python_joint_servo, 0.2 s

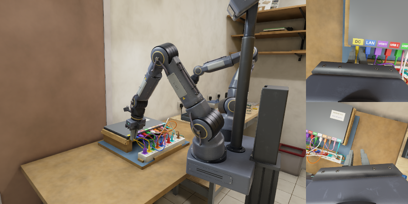R joints -33 -10 -32 121 -25 42 -1, 399 -262 286, 46 12 -88, 20 -98 -3, 22. L joints -11 33 -8 110 -31 28 19, 481 180 111, 22 -3 -97, -15 -99 0, 10. Torso joints 586. Base. Camera -185 984 543, 54 -81 -21, -83 -56 2
right.servo_j([-0.576, -0.180, -0.559, 2.115, -0.435, 0.738, -0.019])
right.gripper.move(0.022)
left.servo_j([-0.188, 0.581, -0.145, 1.917, -0.534, 0.497, 0.336])
left.gripper.move(0.010)
torso.move(0.586)
base.move(0.000, 0.000, 0.000)

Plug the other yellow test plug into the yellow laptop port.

right.servo_j([-0.577, -0.176, -0.562, 2.113, -0.431, 0.737, -0.022])
left.servo_j([-0.188, 0.592, -0.147, 1.896, -0.539, 0.476, 0.339])
left.gripper.move(0.000)
